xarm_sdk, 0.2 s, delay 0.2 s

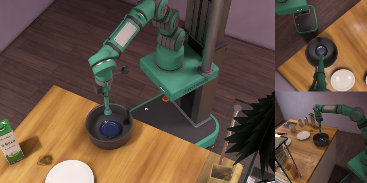R 586 256 1109, 0 0 -100, 0 100 0, 40. Camera 1019 1165 2477, -34 -53 -78, -83 55 -1
arm.set_servo_cartesian([586.3, 255.8, 1109.4, -179.9, 0.1, 180.0])
arm.set_gripper_position(850)

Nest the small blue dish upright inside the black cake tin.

finish()
